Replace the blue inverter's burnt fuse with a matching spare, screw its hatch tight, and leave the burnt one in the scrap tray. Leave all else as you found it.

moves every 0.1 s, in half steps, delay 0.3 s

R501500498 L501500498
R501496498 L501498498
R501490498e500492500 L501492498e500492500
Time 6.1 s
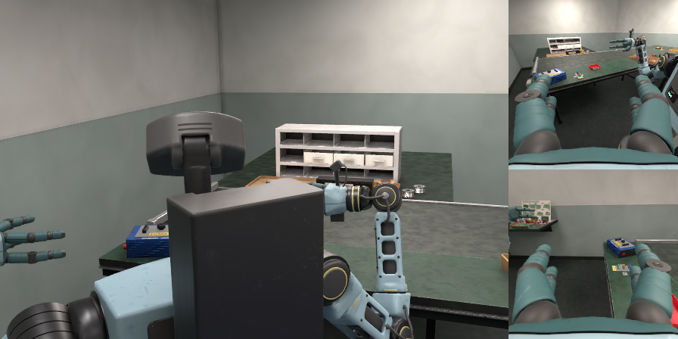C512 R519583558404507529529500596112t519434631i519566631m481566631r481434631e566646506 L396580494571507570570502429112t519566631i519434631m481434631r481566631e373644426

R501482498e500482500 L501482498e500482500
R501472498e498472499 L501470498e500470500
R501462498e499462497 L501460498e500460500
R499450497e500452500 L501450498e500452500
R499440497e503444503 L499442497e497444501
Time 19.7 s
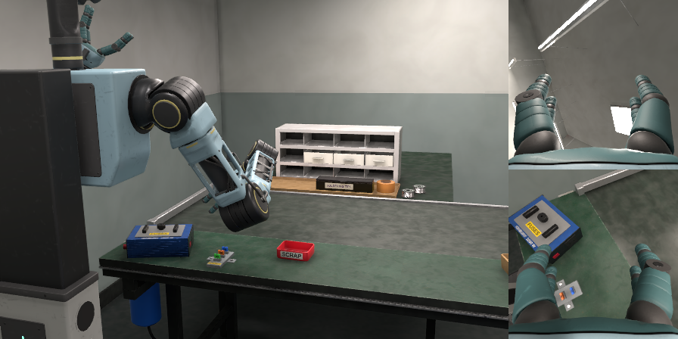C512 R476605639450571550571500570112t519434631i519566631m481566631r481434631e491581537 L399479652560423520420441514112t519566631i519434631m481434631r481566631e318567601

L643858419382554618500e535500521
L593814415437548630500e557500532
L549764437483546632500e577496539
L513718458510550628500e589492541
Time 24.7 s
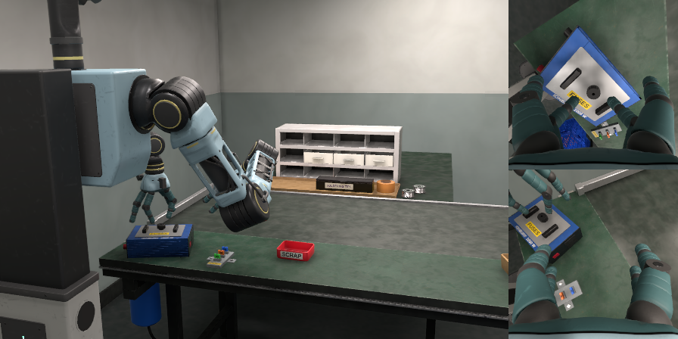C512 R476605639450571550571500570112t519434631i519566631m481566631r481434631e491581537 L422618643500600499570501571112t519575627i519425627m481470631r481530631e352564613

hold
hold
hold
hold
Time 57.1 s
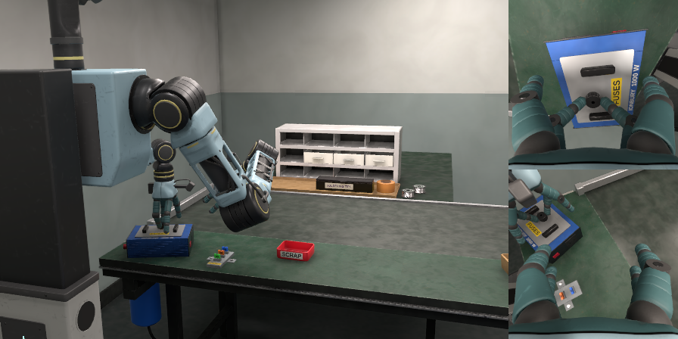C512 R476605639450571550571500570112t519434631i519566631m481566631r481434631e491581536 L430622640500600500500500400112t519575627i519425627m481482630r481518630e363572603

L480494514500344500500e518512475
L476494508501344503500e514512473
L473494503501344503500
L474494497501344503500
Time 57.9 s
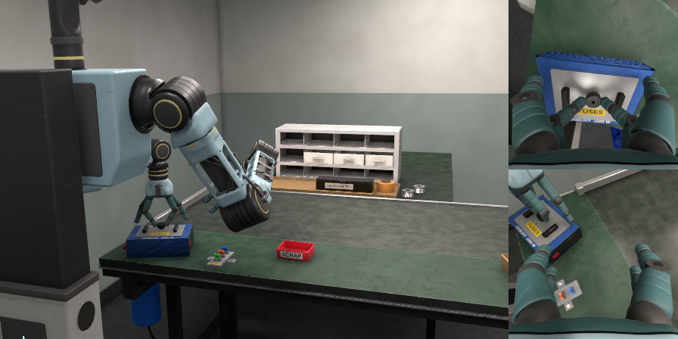C512 R476605639450571550571500570112t519434631i519566631m481566631r481434631e491580536 L424622644500600500598500522112t519575627i519425627m481482630r481518630e369577592

hold
L498496499500500500500
hold
hold
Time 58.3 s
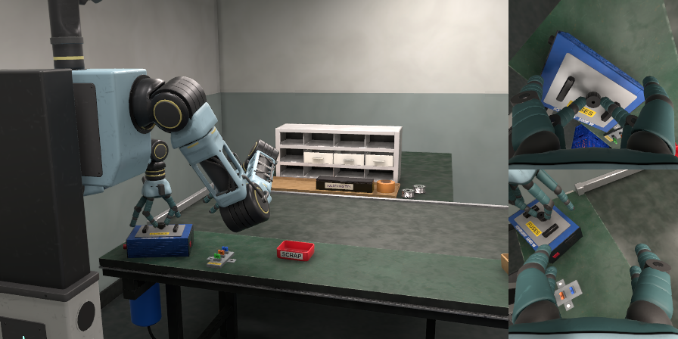C512 R476605639450571550571500570112t519434631i519566631m481566631r481434631e491580536 L423622644500600500584500555112t519575627i519425627m481482630r481518630e371579588

L499498497
L498500499
hold
L498500499
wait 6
L498500499m500488500r500512500
Lm500489500r500511500
Lm500490499r500510499
Lm500491500r500509500
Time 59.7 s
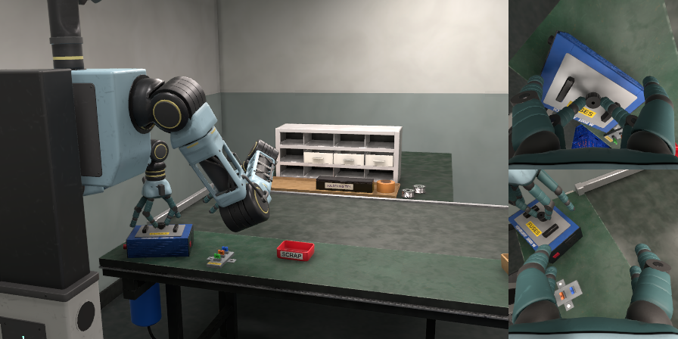C512 R476605639450571550571500570112t519434631i519566631m481566631r481434631e491580537 L423622644500600500584500555112t519575627i519425627m481482630r481518630e372579588

Lm500497501r500503501
Lm500500502r500500502
hold
hold
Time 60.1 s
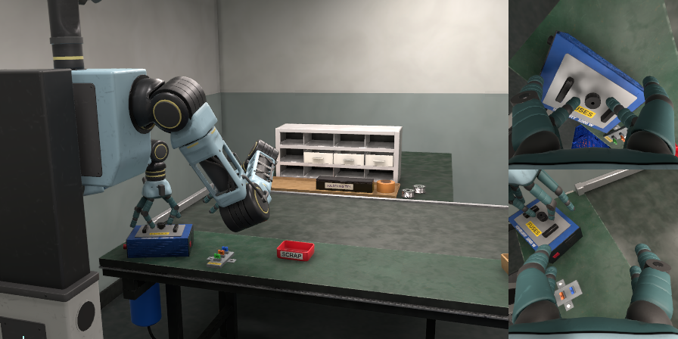C512 R476605639450571550571500570112t519434631i519566631m481566631r481434631e491580537 L423622644500600500584500555112t519575627i519425627m481471629r481529629e372579588

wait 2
L506498500500550500500
L514498503500600500500e484486537
L520498503500638500500e481482546
L522500499500650500500e481480546
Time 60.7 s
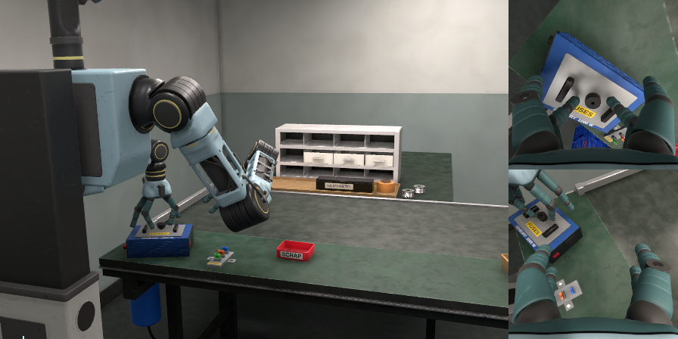C512 R476605639450571550571500570112t519434631i519566631m481566631r481434631e491580537 L423622644500600500584500554112t519575627i519425627m481471631r481529631e372579588

L522500493500654500500e483480541
L519498488501656498500
L516498485499656497500
L513498481498656499500
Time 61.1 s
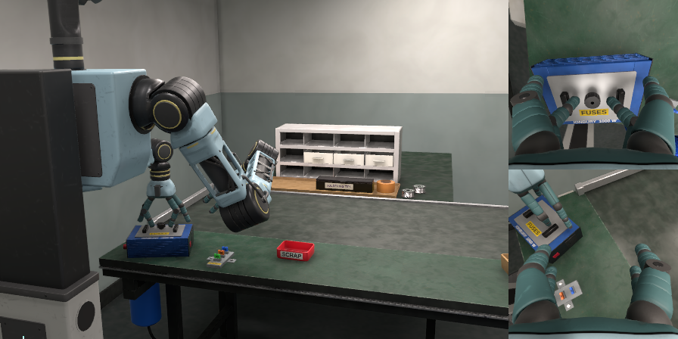C512 R476605639450571550571500570112t519434631i519566631m481566631r481434631e491581537 L427622644499600500598501482112t519575627i519425627m481471631r481529631e369576594

L508498477498656499500
L505498476500656500500
L499498474500656500500
L494498475498656499500
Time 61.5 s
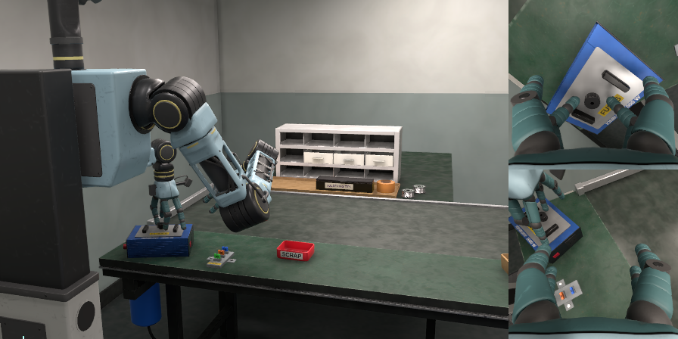C512 R476605639450571550571500570112t519434631i519566631m481566631r481434631e491581537 L430622642500600500547501412112t519575627i519425627m481471631r481529631e366574599

L487500476498656499500e466482530
L482500479498654499500e463480531
L478500483498654499500
L477498487500654500500
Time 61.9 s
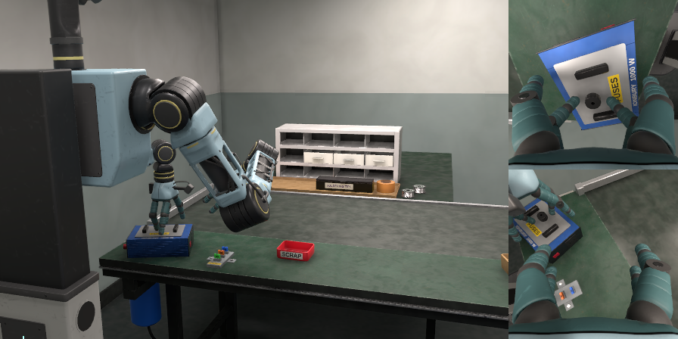C512 R476605639450571550571500570112t519434631i519566631m481566631r481434631e491581537 L430622638500600501461500408112t519575627i519425627m481471631r481529631e362572603

L475498493500656500500
L474498497500656500500
L473498503499656502500
L476498508499656502500
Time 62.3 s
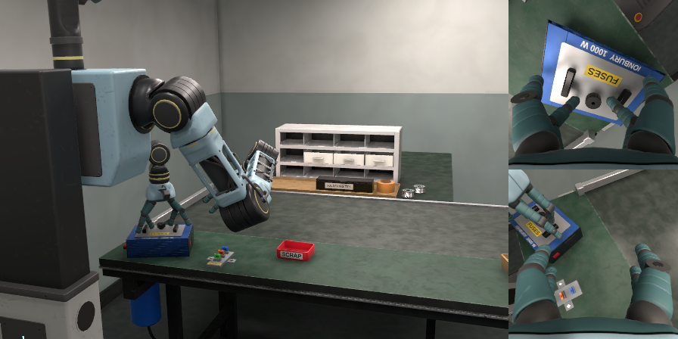C512 R476605639450571550571500570112t519434631i519566631m481566631r481434631e491580537 L427622635500600501404501473112t519575627i519425627m481471631r481529631e355569608

L478498513499656502500
L483500517499656502500
L488500521500656500500
L492498523500656500500
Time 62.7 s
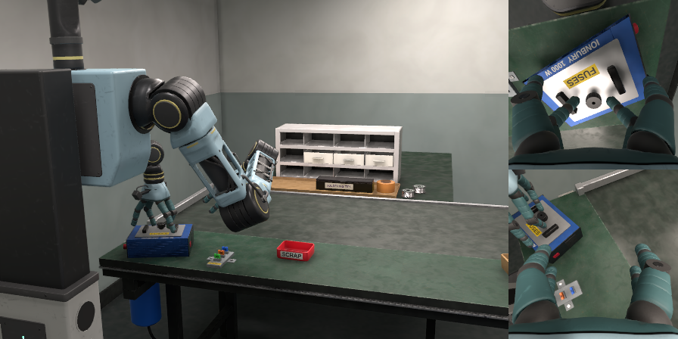C512 R476605639450571550571500570112t519434631i519566631m481566631r481434631e491580537 L423622636500600501419500558112t519575627i519425627m481471631r481529631e350564612

L498498523500656500500
L502498522500656500500
L507498522500656500500
L511498517500648500500
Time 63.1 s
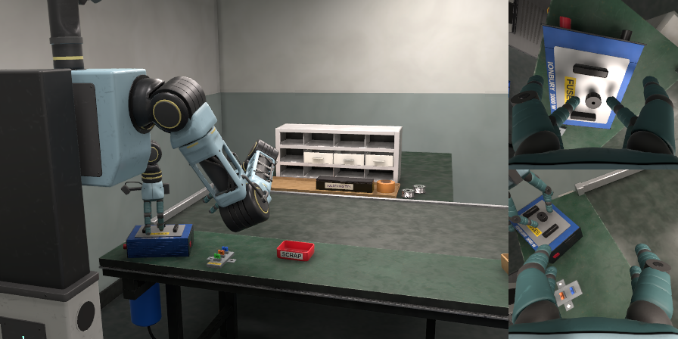C512 R476605639450571550571500570112t519434631i519566631m481566631r481434631e491580537 L421622640500600500495500600112t519575627i519425627m481471631r481529631e348559616

L508498512500606500500
hold
L500498500501520498500
hold
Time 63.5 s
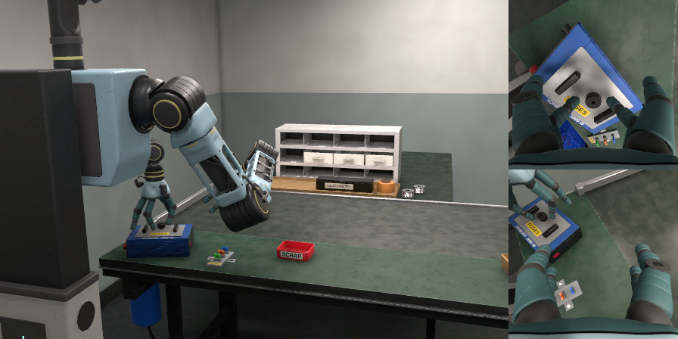C512 R476605639450571550571500570112t519434631i519566631m481566631r481434631e491580536 L422622643500600500573500568112t519575627i519425627m481471631r481529631e350554619

hold
hold
Lm500511501r500489501
Lm500518496r500482496
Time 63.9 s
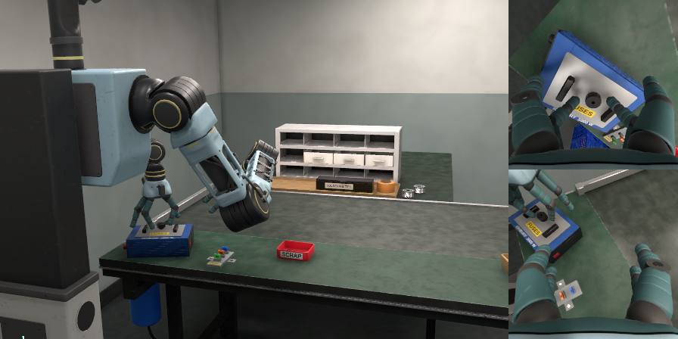C512 R476605639450571550571500570112t519434631i519566631m481566631r481434631e491580536 L423622644500600500583500556112t519575627i519425627m481471631r481529631e351553619

Lm500518495r500482495
Lm500518494r500482494
Lm500517493r500483493
L498498499m500517493r500483493
hold
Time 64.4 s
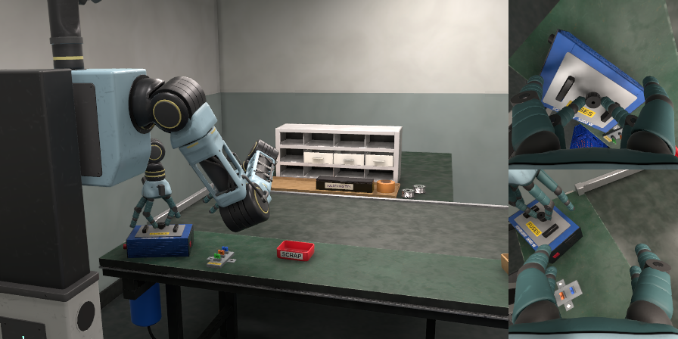C512 R476605639450571550571500570112t519434631i519566631m481566631r481434631e491580536 L423622644500600500583500556112t519575627i519425627m481482630r481518630e351553619

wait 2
L494496493500450500500m500517493
L488494487500400500500e489508496
L486494480500360500500
L487496476500348500500
L494496475500346500500
L499496474500344500500
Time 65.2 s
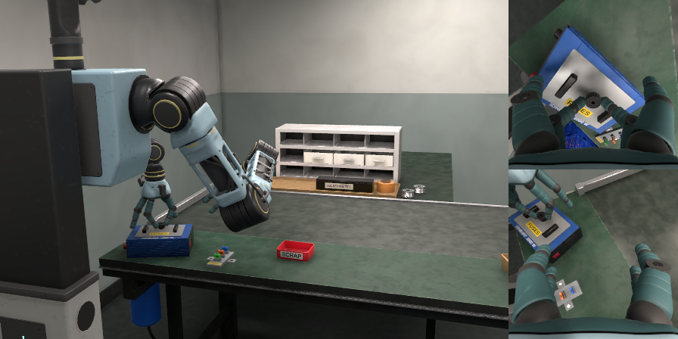C512 R476605639450571550571500570112t519434631i519566631m481566631r481434631e491580536 L422622643500600500569500573112t519575627i519425627m481482630r481518630e350554619

L503496474498344499500
L509496476498344499500
L515496478498344499500
L518496481500344500500
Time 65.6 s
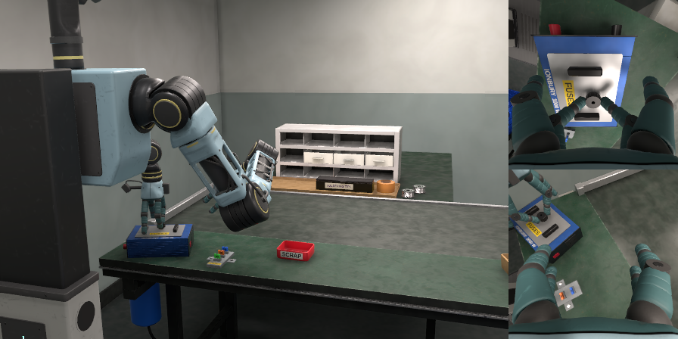C512 R476605639450571550571500570112t519434631i519566631m481566631r481434631e491580536 L421622639500600500488500599112t519575627i519425627m481482630r481518630e348558617

L520496486500344500500
L522496491500344500500
L522496498500344500500
L523496502503344499500e535520479
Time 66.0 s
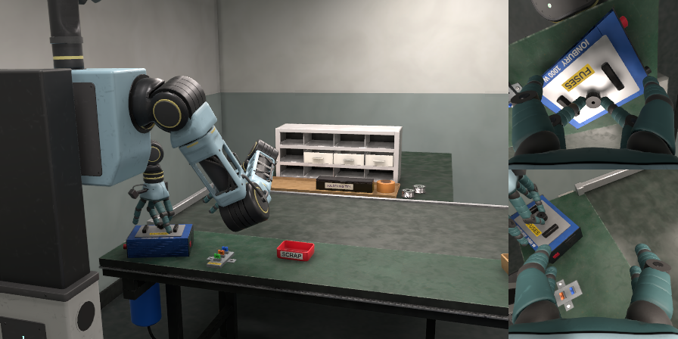C512 R476605639450571550571500570112t519434631i519566631m481566631r481434631e491580536 L423622636500600500415500553112t519575627i519425627m481482630r481518630e350564613

L521494508502344501500
L519494513503344499500
L515494516503344499500
L510498519502344501500
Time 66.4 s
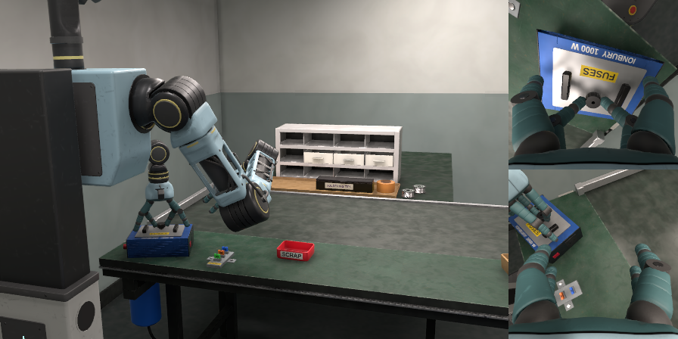C512 R476605639450571550571500570112t519434631i519566631m481566631r481434631e491580536 L427622636500600499406499467112t519575627i519425627m481482630r481518630e356568608

L505500521500344500500
L498500523500344500500
L492500523502344501500
L486500520502344501500e519512477
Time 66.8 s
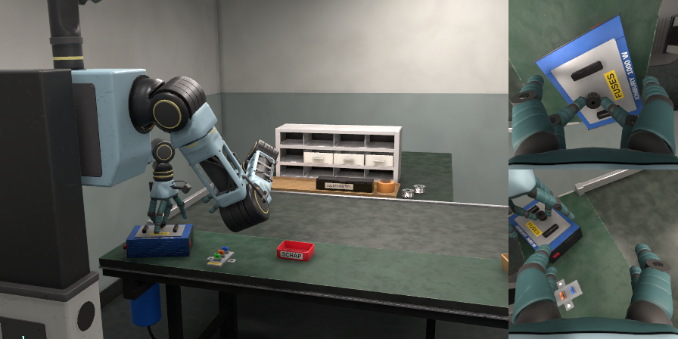C512 R476605639450571550571500570112t519434631i519566631m481566631r481434631e491581536 L430621638500600500467500406112t519575627i519425627m481482630r481518630e362571604

L483498517502344501500e515512476
L480498514502344501500
L478498509502344501500
L475498504502344501500
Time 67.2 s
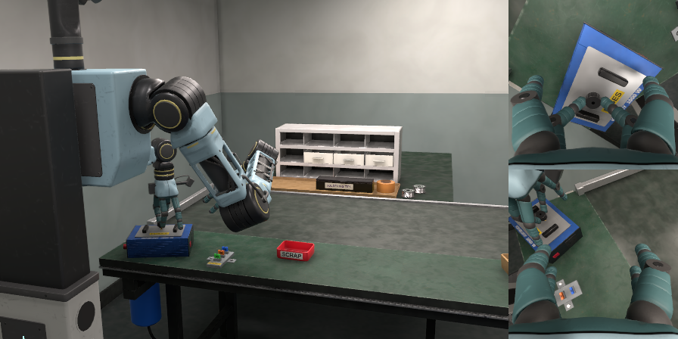C512 R476605639450571550571500570112t519434631i519566631m481566631r481434631e491581537 L429621642500600499553500415112t519575627i519425627m481482630r481518630e366573600

L473498499502346501500
L474498495502354501500e515518461
L481500493500394500500
hold
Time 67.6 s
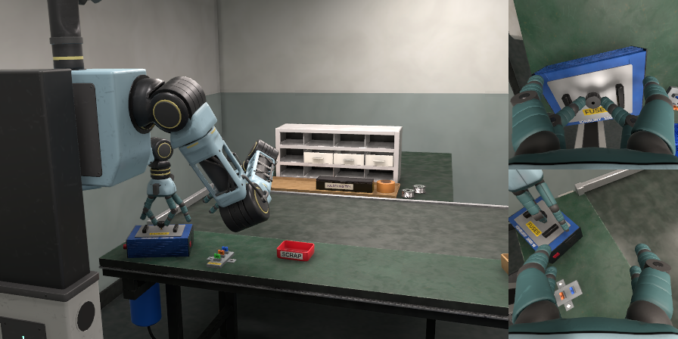C512 R476605639450571550571500570112t519434631i519566631m481566631r481434631e491580537 L426621644500600500599500489112t519575627i519425627m481482630r481518630e369576594

L494500498
hold
hold
R488500498496504499500 L498484499502500501500
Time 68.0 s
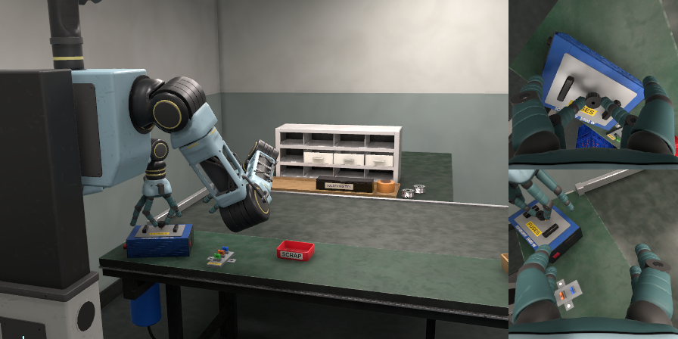C512 R476605639450571550571500570112t519434631i519566631m481566631r481434631e491581537 L423621644500600500585500553112t519575627i519425627m481482630r481518630e371579589

R477500498491510497500 L496470499502502501500
R458502497484516492500 L486462497509512499500
R444502496478522490500 L470466493516524497500
R431502496474526488500 L452478491527542497500
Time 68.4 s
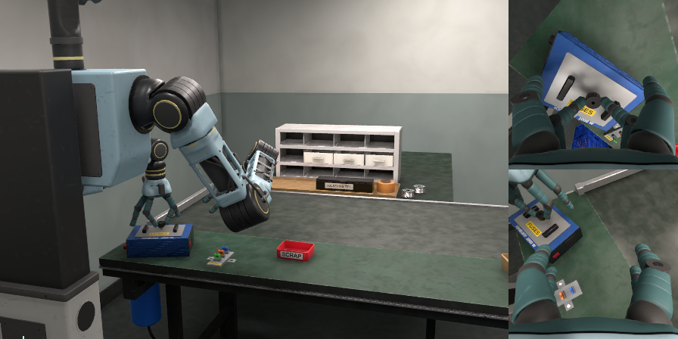C512 R476605639451571550572501570112t519434631i519566631m481566631r481434631e491581537 L423621644500600500584500555112t519575627i519425627m481482630r481518630e371579589

R424502498470530489500 L438492488535554498500
R422502499471530487500 L430500487541562498500
R422502499469530486500 L428504486542564496500e369528462
R422504499469530486500 L428506486542564496500e358516463
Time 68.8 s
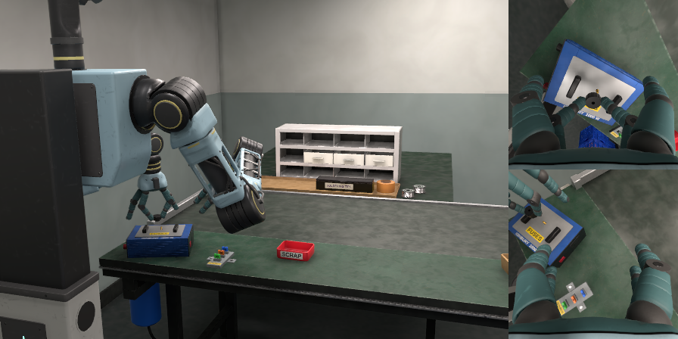C512 R468606638459579547579504561112t519434631i519566631m481566631r481434631e488582538 L419615643502600508589495545112t519575627i519425627m481482630r481518630e366581587

R422504497468532488500 L429506484542566496500
R424504498468532488500 L428506486542566496500
R424502498469530486500 L428506486542566496500
R424504498469530486500 L428506486542564496500
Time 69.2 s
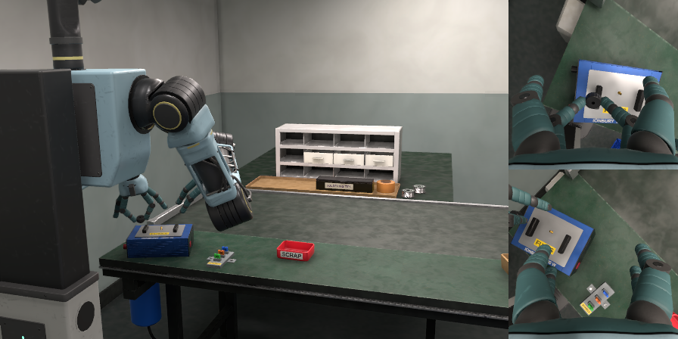C512 R456607638473589538589507545112t519434631i519566631m481566631r481434631e481582545 L408616642510595530599487508112t519575627i519425627m481482630r481518630e346587580

R424504498469530486500 L430506487543564494500e347430465
R424504498469530486500 L432504488542562496500e356414475
R426504498471530487500 L440502490538558495500e373406485
R428506499472528490500 L452500491531546497500e408418494
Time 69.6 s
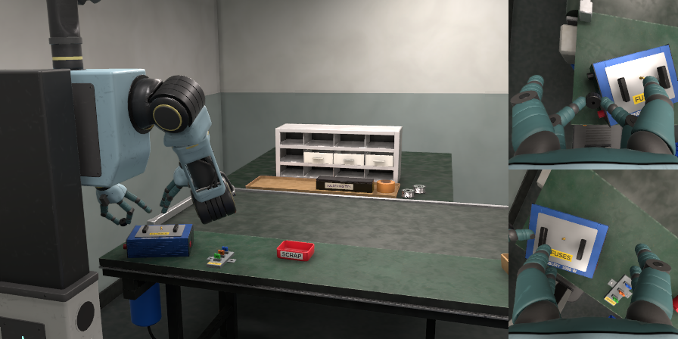C512 R444608637486596524596507527112t519434631i519566631m481566631r481434631e472581555 L397617640526585545594488468112t519575627i519425627m481482630r481518630e320583573

R437510498474526490500e447462546 L469500493522532498500
R456518497481520493500e472470535 L483500494513518499500
R476526495
R492522497
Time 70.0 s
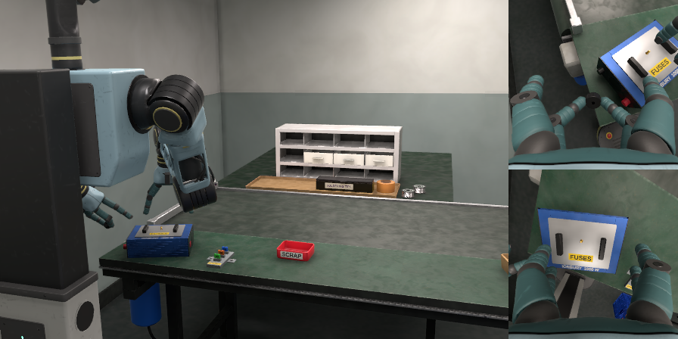C512 R431609637496600509600503509112t519434631i519566631m481566631r481434631e460576564 L386617639544574551578497437112t519575627i519425627m481482630r481518630e299569569

hold
R501502498500500500500
hold
hold
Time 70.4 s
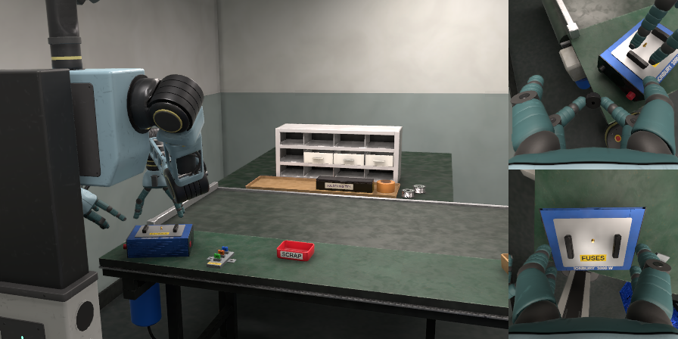C512 R425613637500600500600500500112t519434631i519566631m481566631r481434631e456572568 L384617638549571551572500431112t519575627i519425627m481482630r481518630e295565569

hold
hold
hold
hold
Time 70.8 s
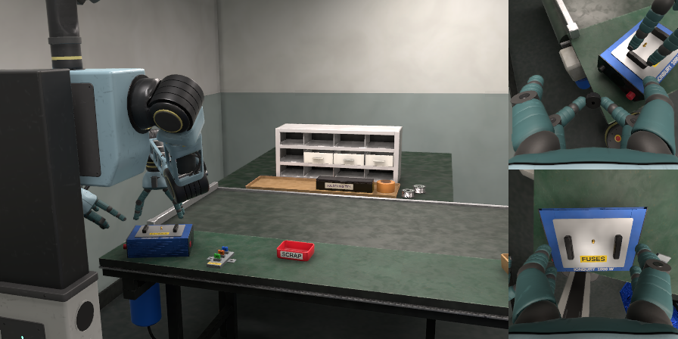C512 R425613637500600500600500500112t519434631i519566631m481566631r481434631e456572568 L384617638549571551572500431112t519575627i519425627m481482630r481518630e295565569

L503498497
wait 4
R501510498
R503524499
R502540501
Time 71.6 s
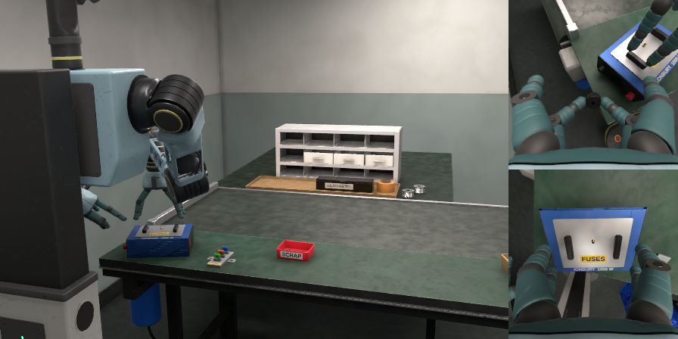C512 R425613637500600500600500500112t519434631i519566631m481566631r481434631e456572568 L385617638549571551572500431112t519575627i519425627m481482630r481518630e295565569

R502548501
R502546501500498500500
R501536498
R501522498
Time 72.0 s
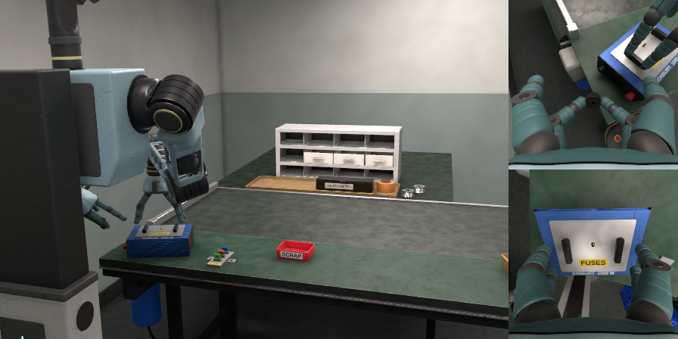C512 R425618637500600500600500500112t519434631i519566631m481566631r481434631e456572568 L385617638549571551572500431112t519575627i519425627m481482630r481518630e295565569

R501508496502500501500
hold
hold
R501500498
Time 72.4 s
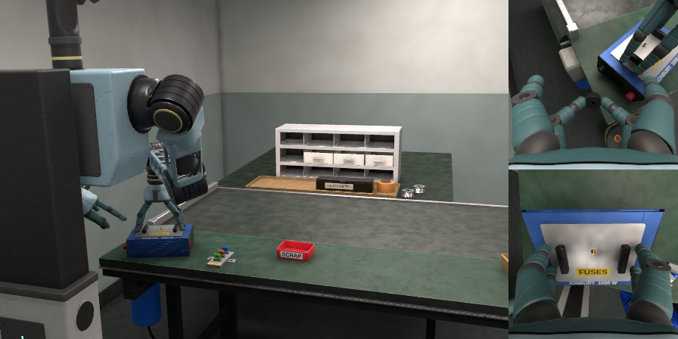C512 R425624637500600500600500501112t519434631i519566631m481566631r481434631e455573567 L385617638549571551572500431112t519575627i519425627m481482630r481518630e295565569

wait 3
Rt500512500i500489500m500488500r500512500
Rt500514504i500479505m500479505r500521505
Rt500502500i500497500m500497500r500503500
Rt500502500i500496501m500496501r500504501
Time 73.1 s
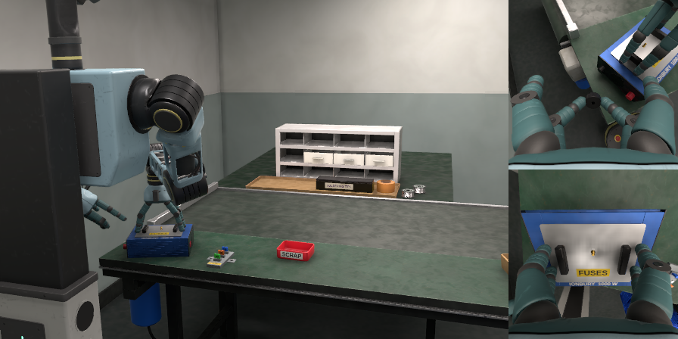C512 R425624637500600500600500501112t519434631i519566631m481566631r481434631e456573567 L385617638549571551572500431112t519575627i519425627m481482630r481518630e295565569

Rt500519501i500474502m500473502r500528502
Rt500534500i500450497m500450497r500551497
Rt500539499i500441492m500441492r500559492
Ri500441492m500441492
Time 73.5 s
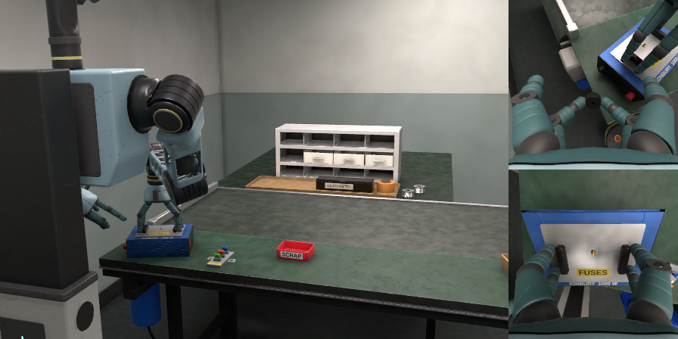C512 R425624637500600500600500501101t519442632i519558632m481558632r481441632e456573567 L385617638549571551572500431112t519575627i519425627m481482630r481518630e295565569

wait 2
R501482496
R505466498
R525456501500504500500
R554458503500510500500
R590472505500516500500
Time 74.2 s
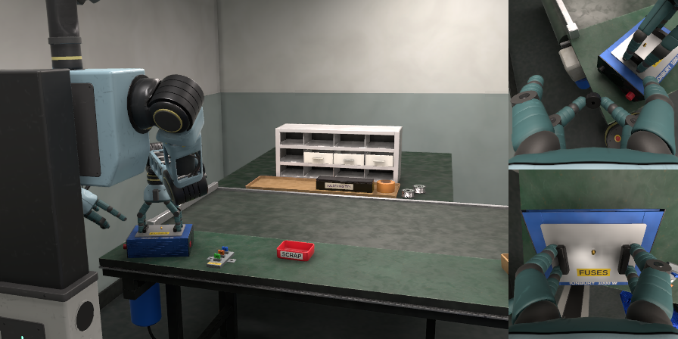C512 R425623637500600500600500501096t519445632i519557632m481557633r481444633e456573567 L385617638549571551572500431112t519575627i519425627m481482630r481518630e295565569

R617488507500520500500
R633498509500522500500e566500495
R639500511500522500500
R641500511500524500500
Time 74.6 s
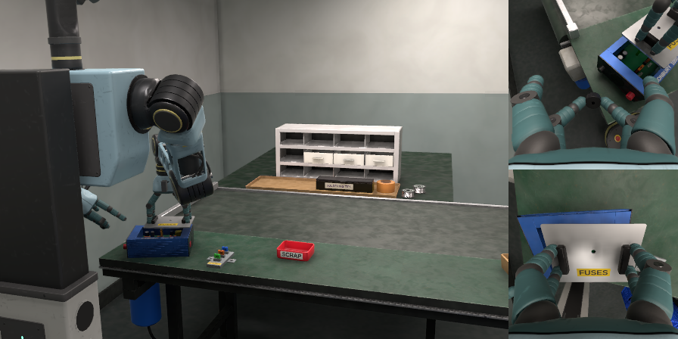C512 R435617638500600500600500495096t519445632i519557632m481557633r481444633e459573567 L384617638549571551572500431112t519575627i519425627m481482630r481518630e295565569

R639500511500524500500
R640504509501524498500
R635512509501522498500
R612542507501518498500
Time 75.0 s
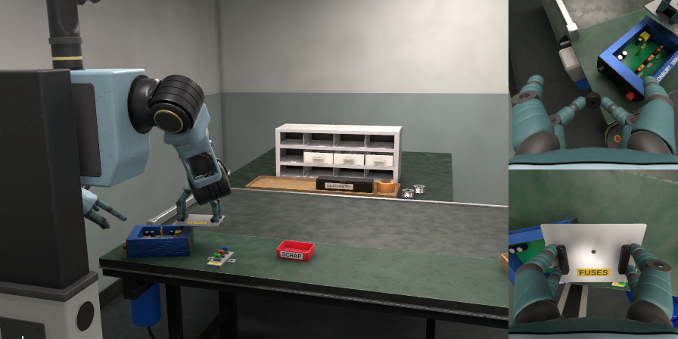C512 R458617640499600500598501482096t519445632i519557632m481557633r481444633e470573566 L385617638549571551572500431112t519575627i519425627m481482630r481518630e295565569

R581576504501514498500
R546594502
R522592499
R505570498
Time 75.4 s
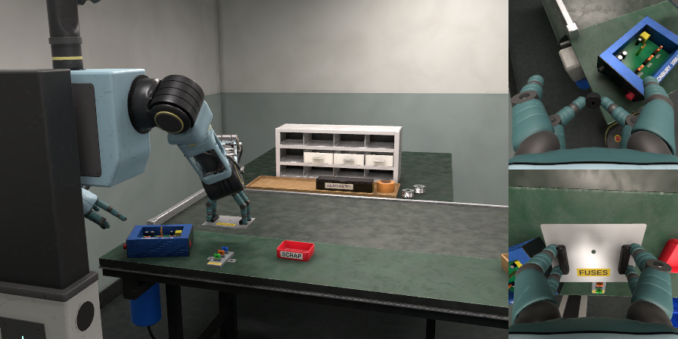C512 R478621642499600500595500470096t519445632i519557632m481557633r481444633e478571566 L385617638549571551572500431112t519575627i519425627m481482630r481518630e295565569

R499546497
R497522497
hold
hold
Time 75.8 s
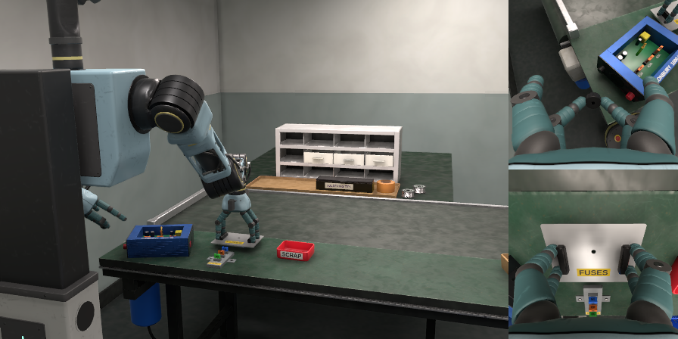C512 R483635643500600500595500468096t519445632i519557632m481557633r481444633e477570567 L385617638549571551572500431112t519575627i519425627m481482630r481518630e295565569

hold
R501500498
hold
hold
hold
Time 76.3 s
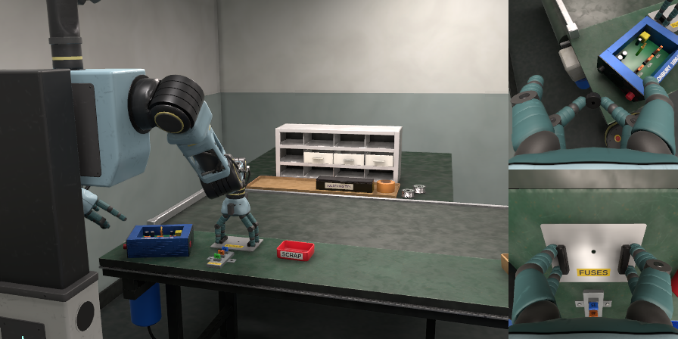C512 R483637643500600500595500468096t519445632i519557632m481557633r481444633e477570567 L385617638549571551572500431112t519575627i519425627m481482630r481518630e295565569

Rt500519501i500469501m500469501r500530501
Rt500499500i500499500m500499500r500499500
Rt500498500i500502500m500502500r500498500
Rt500496501i500504501m500504501r500496501
Rt500493500i500505500m500505500r500495500
Rt500492499i500505499m500506499r500494499
Rt500495499m500506498r500493498
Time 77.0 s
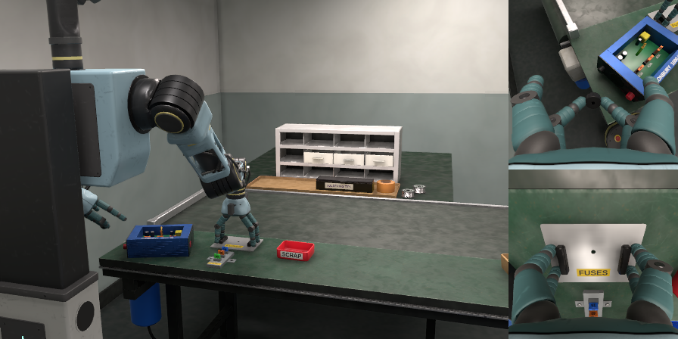C512 R483637643500600500595500468102t519442632i519560632m481559632r481441632e477570567 L385617638549571551572500431112t519575627i519425627m481482630r481518630e295565569

Rm500503499r500493498
R501490498
R499472497i500501500r500499500
R491456495501492503500r500502500
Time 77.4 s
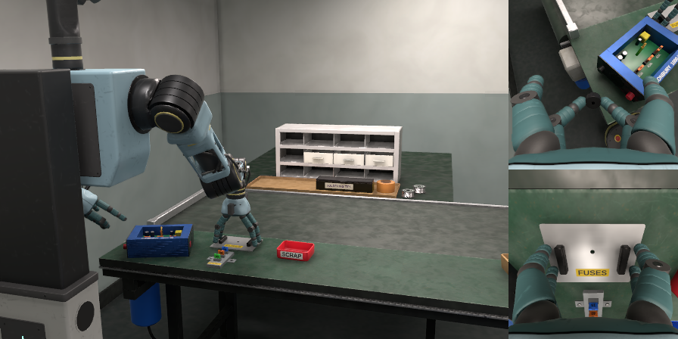C512 R483637643500600500595500468112t519434631i519565632m481565631r481435632e477570567 L385617638549571551572500431112t519575627i519425627m481482630r481518630e295565569

R477446494505474508500
R459450489508456512500e516516474
R447462487512442515500
R440474484513434517500
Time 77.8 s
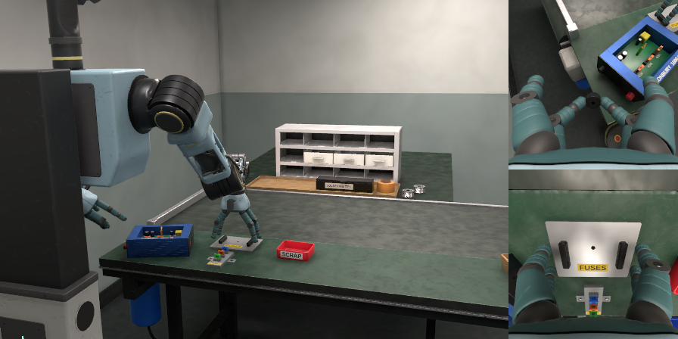C512 R482633643500600501595500470112t519434631i519566631m481566631r481433631e477570566 L385617638549571551572500431112t519575627i519425627m481482630r481518630e295565569

R435480485514430520500
R435478485514430520500
R435478485514430520500
R435476487514430520500
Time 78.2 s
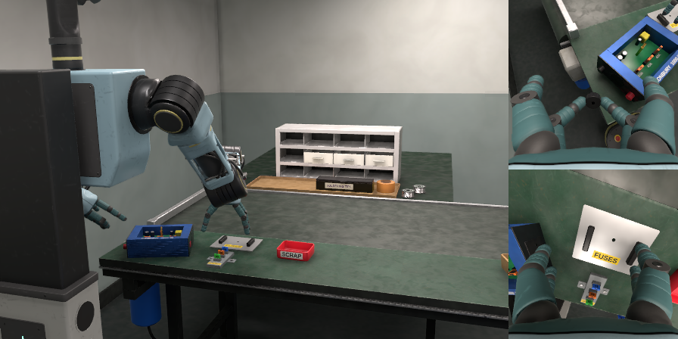C512 R473627641491599505600509502112t519434631i519566631m481566631r481434631e480574562 L385617638549571551572500431112t519575627i519425627m481482630r481518630e295565569

R435476487514430520500
R435476487516430521500
R435476485516430519500
R435478485515430518500
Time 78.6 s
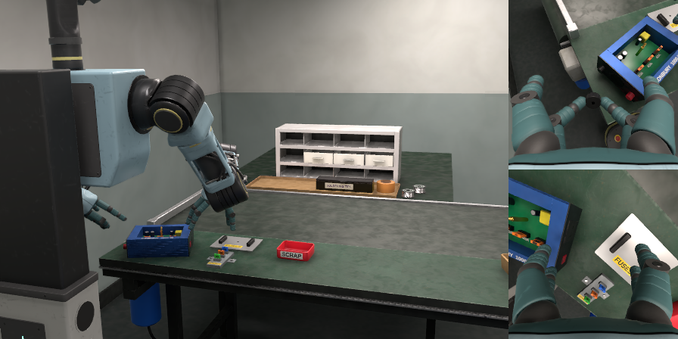C512 R462623639477597507589518542112t519434631i519566631m481566631r481434631e480575559 L385617638549571551572500431112t519575627i519425627m481482630r481518630e295565569

R435480487515430518500
R436484487514430520500
R434488488514430520500
R436492487514430520500
